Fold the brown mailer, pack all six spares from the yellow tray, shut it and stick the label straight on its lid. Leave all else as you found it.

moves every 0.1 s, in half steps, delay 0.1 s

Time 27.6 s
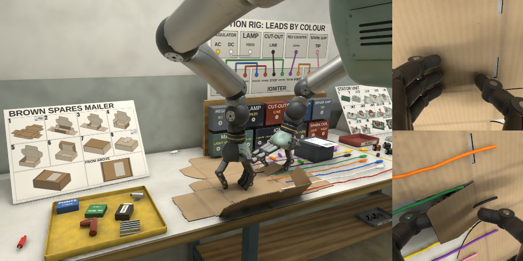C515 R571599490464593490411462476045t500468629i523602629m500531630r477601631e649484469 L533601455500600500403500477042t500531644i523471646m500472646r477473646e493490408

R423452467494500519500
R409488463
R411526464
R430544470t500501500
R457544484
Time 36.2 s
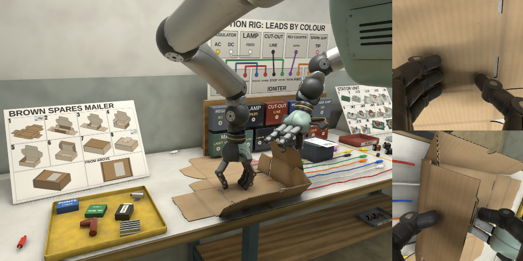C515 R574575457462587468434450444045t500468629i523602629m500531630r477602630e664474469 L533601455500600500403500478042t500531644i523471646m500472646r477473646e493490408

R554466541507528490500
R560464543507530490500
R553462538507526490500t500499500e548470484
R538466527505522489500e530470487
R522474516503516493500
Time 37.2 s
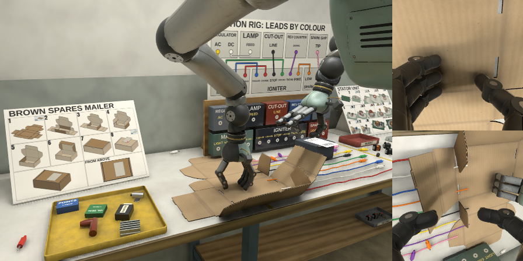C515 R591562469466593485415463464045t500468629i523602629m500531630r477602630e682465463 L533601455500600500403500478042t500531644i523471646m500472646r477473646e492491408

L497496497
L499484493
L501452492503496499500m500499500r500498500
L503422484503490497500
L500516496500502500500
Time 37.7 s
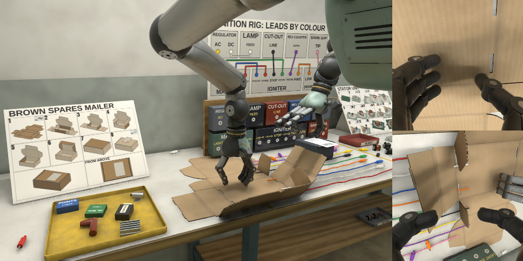C515 R590563470466593485414463464045t500468629i523602629m500531630r477602630e682465463 L533595455500600500403500475043t500531645i523470646m500470647r477471647e490488407

hold
hold
hold
hold
L501464494500498500500
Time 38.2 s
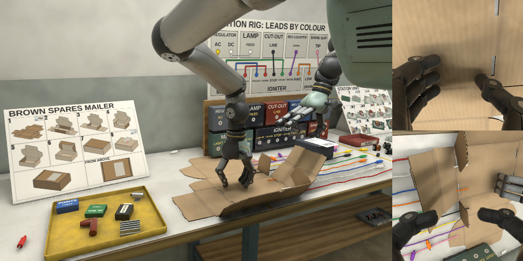C515 R590563469466593485415463464045t500468629i523602629m500531630r477602630e682465463 L533599455500600500403500477044t500531645i523470646m500470646r477470647e491490407

L501430492501492498500
L505430478505474493500e458468480
L510446461509458489500
L513458453510450487500
L514464452510446487500
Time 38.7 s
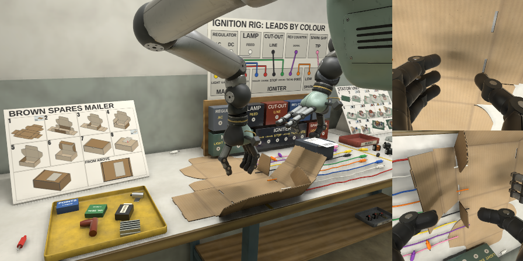C515 R591562469466593485415463464045t500468629i523602629m500531630r477602630e682465463 L535584450505600505411507456044t500531645i523470646m500470646r477470646e482484403

L514466452510444487500
L514468452510446487500
L514468452510446487500e468502462
L514468452510446487500
L514472458509454489500
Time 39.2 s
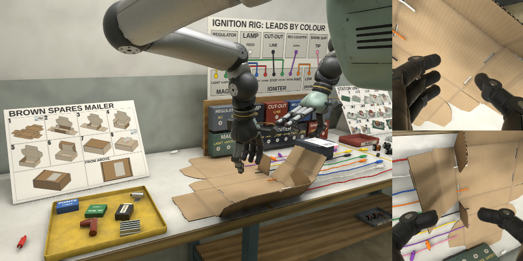C515 R590562469466593485415463464045t500468629i523602629m500531630r477602630e682465463 L539575437510598519445522419044t500531645i523470646m500470646r477470646e470486391

L510478467506464492500
L506488481504480495500
hold
hold
hold
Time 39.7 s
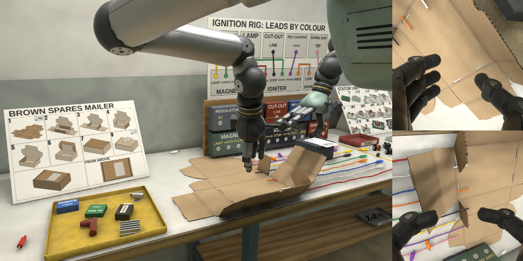C515 R590562469466593485415463464045t500468629i523602629m500531630r477602630e682465463 L541571432510596526465528411044t500531645i523470646m500470646r477470646e467487386

hold
hold
hold
L499500497
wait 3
Lt500503501i500496501m500498501r500496501
Lt500513503i500483502m500487503r500483502
Lt500525504i500455499m500472504r500455498
Lt500535501i500440488m500463500r500440488
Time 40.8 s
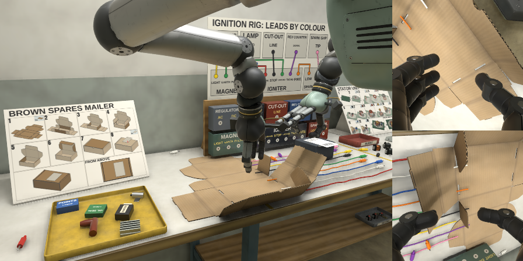C515 R590563469466593485414463464045t500468629i523602629m500531630r477602630e682465463 L541571432510596526465528411049t500534646i523466648m500467648r477465648e467487386

Lt500532498i500446481m500468497r500446482
Lt500523496i500472486r500467483
Lt500514496i500487491
Lt500509497i500494495r500494495
Lt500505498
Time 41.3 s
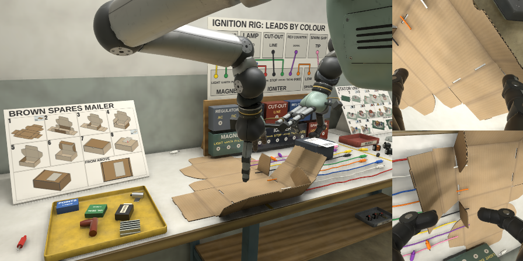C515 R590563469466593485414463464045t500468629i523602629m500531630r477602630e682465463 L541572432510596526465528411126t500571647i523404634m500427647r477400631e467487386

L504504491502490501500t500498499i500496497m500503500
L509512478508476501500t500493500i500497498m500507500
L517522466515464500500t500490500m500510500
L523530457522454500500t500489500m500510500
L524532454522450500500t500491500m500510500
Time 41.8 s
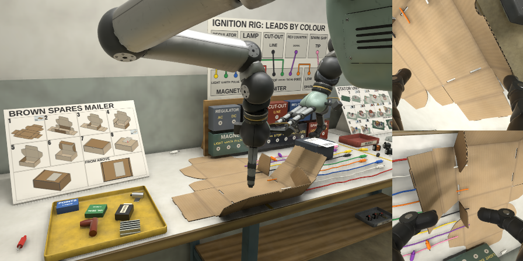C515 R590563469466593485414463464045t500468629i523602629m500531630r477602630e682465463 L543574429505594533480533408118t500569645i523397629m500434647r477397629e469491387

L519522467517462501500t500492500m500510500e552556531
L511510485509482499500t500494499m500510499
Lt500494499m500510499
Lt500494499m500511499
Lt500493500m500511495
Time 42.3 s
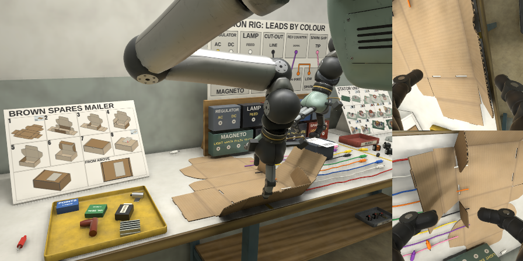C515 R591563469466593485415463464045t500468629i523602629m500531630r477602630e682465463 L547579422495590544505544410091t500557645i523397629m500449646r477397629e479501392

R499498497 L499498497t500492500m500512490
Lt500491500m500511487
Lt500491497m500510489
Lt500491494m500510493
Lt500491491m500504497
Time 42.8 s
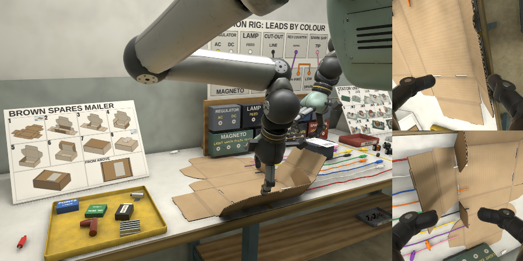C515 R590563469466593485415463464045t500468629i523602629m500531630r477602630e682465463 L546579422495590544504544410063t500547645i523397629m500467634r477397629e479501392

Lt500491488m500502499
Lt500490489m500503500
Lt500491492
Lt500492496
Lt500502503i500501501m500505498r500501500
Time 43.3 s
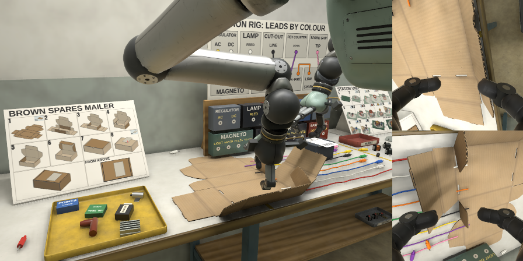C515 R590563469466593485415463464045t500468629i523602629m500531630r477602630e682465463 L546579423495590544504544410041t500532630i523397629m500473631r477397629e479501392

Lt500506503i500501500m500501500r500500499
L502502494501498498500t500503500i500501500r500500499
L508512486502492490500t500498498i500499500r500499499e483504480
L513522479505488483500r500499500
L514526478506486481500e456530425
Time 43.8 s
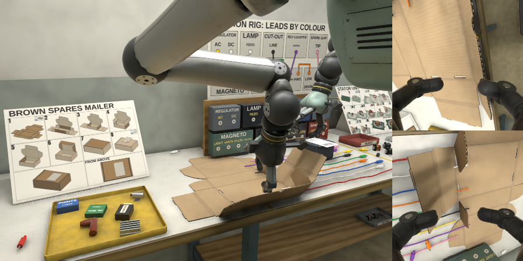C515 R590563469466593485415463464045t500468629i523602629m500531630r477602630e682465463 L547580422497590544508544411039t500533630i523398629m500476631r477398629e478502391

L511526479506486481500t500497500e454532409
L510524481506488481500t500496500e455516411
L506528492505490483500e458496434
L499532508507494483500
L492532518508498486500
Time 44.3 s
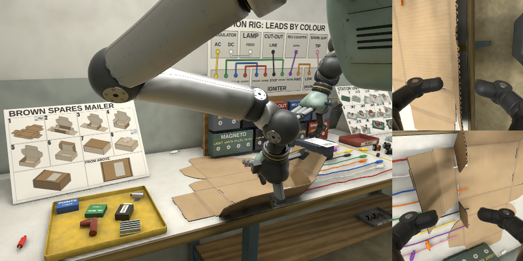C515 R590562469466593485414463464045t500468629i523602629m500531630r477602630e682465463 L550589417505588548526545415035t500528629i523397629m500475631r477397629e468507371

L489528521509500489500
L493522517507500490500
L496512509
hold
hold
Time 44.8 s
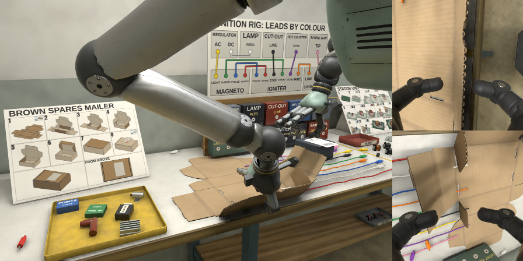C515 R590563469466593485414463464045t500468629i523602629m500531630r477602630e682465463 L549596422512584552531546417034t500527629i523397629m500475631r477397629e465505368

Lm500501500
Lt500497500m500504500
Lt500496500m500505500
Lt500495500m500505500
Lm500505500
Lt500497500m500505500
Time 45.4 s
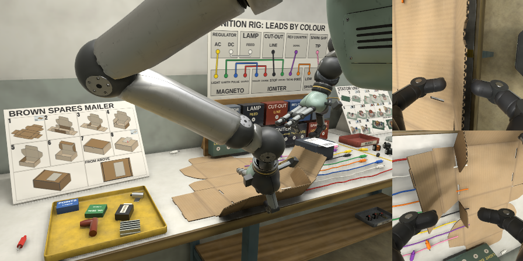C515 R590563469466593485414463464045t500468629i523602629m500531630r477602630e682465463 L549596422513584552532547417027t500524629i523397629m500480631r477397629e465505368

Lt500497500m500505500
Lt500496499m500505500
Lt500496499m500505500
Lt500496499m500505500
Lt500496500m500505500
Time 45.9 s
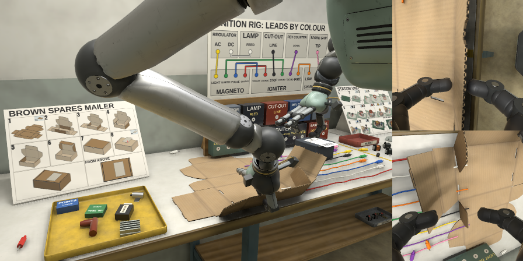C515 R590563469466593485414463464045t500468629i523602629m500531630r477602630e682465463 L549596422513584552532547417015t500519629i523397629m500487631r477397629e465505368

Lt500496500m500505500
Lt500496500m500505500
Lt500495500m500505500
Lt500495500
Lt500495500
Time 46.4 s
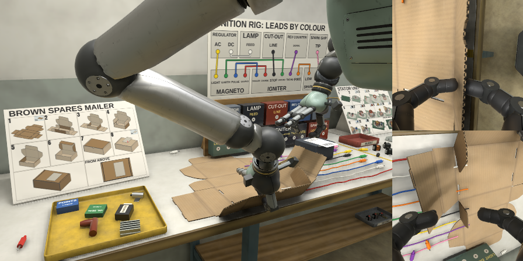C515 R590563469466593485414463464045t500468629i523602629m500531630r477602630e682465463 L549596422513584552532547417003t500514629i523397629m500494631r477397629e465505368

Lt500497497i500501501m500506496r500501501
Lt500492494i500505504m500515489r500503503
Lt500487490i500506505m500523481r500506505
Lt500486490i500506505m500523481r500508506
Li500506505m500524481r500507505
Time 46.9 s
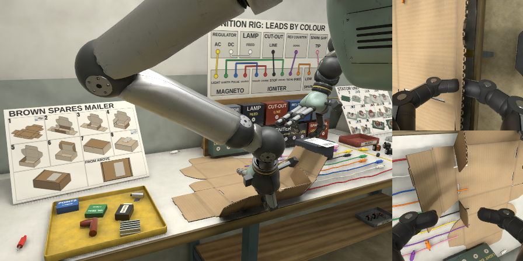C515 R590563469466593485414463464045t500468629i523602629m500531630r477602630e682465463 L549596422513584552532547417000t500511628i523401632m500495630r477400631e465505368

Lt500486491i500506505r500506505
Li500507505r500507504
Li500507504r500507504
L512502483i500507504r500506504
L527502468i500507504r500507504e509512508
